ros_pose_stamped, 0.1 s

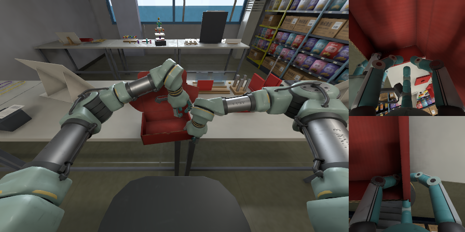R 480 -97 18, 25 3 -97, -38 -92 -12, 8, tips 0 -13 145, 11 6 144, -10 4 144. L 562 -41 122, 27 -23 -93, 85 52 12, 19, tips 0 17 147, 15 -9 147, -15 -9 147. Base. Head 0 42. Camera 109 -1 507, 73 0 -68, 0 -100 0
right_pose: {position: {x: 0.4803, y: -0.0966, z: 0.0185}, orientation: {x: -0.971, y: 0.201, z: -0.121, w: 0.038}}
right_gripper: {position: 0.0076}
right_thumb: {thumb_x: 0.0000, thumb_y: -0.0127, thumb_z: 0.1446}
right_index: {index_x: 0.0106, index_y: 0.0059, index_z: 0.1443}
right_middle: {middle_x: -0.0098, middle_y: 0.0039, middle_z: 0.1437}
left_pose: {position: {x: 0.5617, y: -0.0408, z: 0.1217}, orientation: {x: 0.489, y: 0.853, z: -0.033, w: 0.178}}
left_gripper: {position: 0.0193}
left_thumb: {thumb_x: 0.0000, thumb_y: 0.0174, thumb_z: 0.1466}
left_index: {index_x: 0.0154, index_y: -0.0088, index_z: 0.1468}
left_middle: {middle_x: -0.0153, middle_y: -0.0091, middle_z: 0.1467}
base: {forward: 0.0000, left: 0.0000, turn_left: 0.000}
head: {pan: 0.000, tilt: 0.742}

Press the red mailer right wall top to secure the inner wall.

right_pose: {position: {x: 0.4805, y: -0.0968, z: 0.0177}, orientation: {x: -0.971, y: 0.201, z: -0.121, w: 0.038}}
right_gripper: {position: 0.0000}
right_thumb: {thumb_x: 0.0000, thumb_y: -0.0064, thumb_z: 0.1418}
right_index: {index_x: 0.0061, index_y: 0.0020, index_z: 0.1421}
right_middle: {middle_x: -0.0063, middle_y: 0.0004, middle_z: 0.1421}
left_pose: {position: {x: 0.5682, y: -0.0509, z: 0.1220}, orientation: {x: 0.489, y: 0.853, z: -0.036, w: 0.180}}
left_gripper: {position: 0.0096}
left_thumb: {thumb_x: 0.0000, thumb_y: 0.0124, thumb_z: 0.1466}
left_index: {index_x: 0.0104, index_y: -0.0063, index_z: 0.1468}
left_middle: {middle_x: -0.0108, middle_y: -0.0060, middle_z: 0.1467}
base: {forward: 0.0000, left: -0.0001, turn_left: 0.000}
